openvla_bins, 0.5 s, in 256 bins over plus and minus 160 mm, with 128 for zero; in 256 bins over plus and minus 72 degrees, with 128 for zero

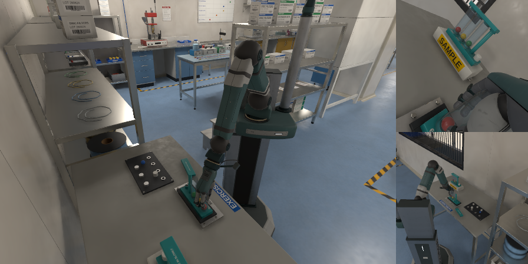R 27 276 822, -3 87 49, -57 38 -72, 25, tips 15 27 124, 24 68 125, 6 68 125. Base. Camera 1587, 1 -86 -52

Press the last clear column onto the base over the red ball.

128 140 135 128 128 128 26 128 128 128 128 128 128 128 128 128 128 128 128
